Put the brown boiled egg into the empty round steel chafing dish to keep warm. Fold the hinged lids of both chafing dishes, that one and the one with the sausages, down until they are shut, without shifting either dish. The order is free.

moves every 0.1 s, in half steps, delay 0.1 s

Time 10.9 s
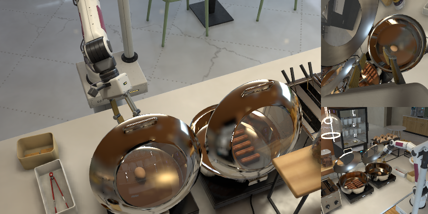C549 R468752446535577447421555528062

R503384491491538467500
R503386491492536469500
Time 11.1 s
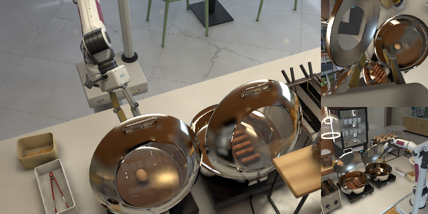C549 R468740445536572441433564537062

R503384491492536469500
R505384488492536469500
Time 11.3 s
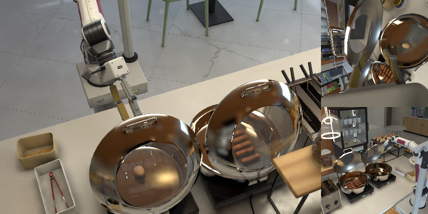C549 R468733445536568437441569541062

R505384484492538469500
R507384477492536469500
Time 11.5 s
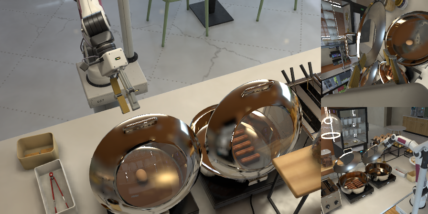C549 R469721443535563430454576546062

R510388472493534471500
R511406469494528475500
